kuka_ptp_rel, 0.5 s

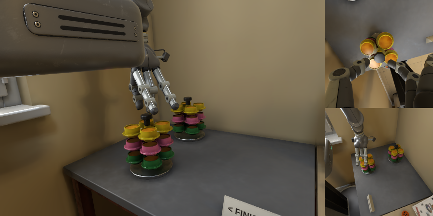R joints -35 22 -14 143 14 19 112, 358 124 212, 0 1 -100, -37 -93 -1, 47, tips 0 -36 176, 30 123 159, 0 34 178, -30 122 159. Torso joints 923. Camera -59 -277 324, 76 61 -22, 61 -79 -8

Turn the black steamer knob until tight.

PTP_REL {A1 0.12, A2 0.16, A3 0.03, A4 -0.22, A5 0.00, A6 0.07, A7 -0.12}
GRIP(47.6)
SET_ring({ring_x 0.0, ring_y -1.0, ring_z 1.0})
